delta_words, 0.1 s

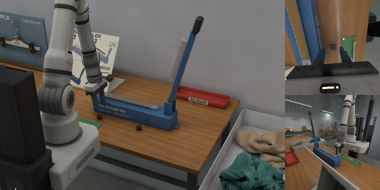R -205 928 1554, 11 99 -7, -45 -1 -89, 44. Base. Camera 1803, -1 49 87, 100 1 0

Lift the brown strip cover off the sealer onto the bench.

R right 31 up 38 away 2 tipnear 5 tipright 10 B500500500
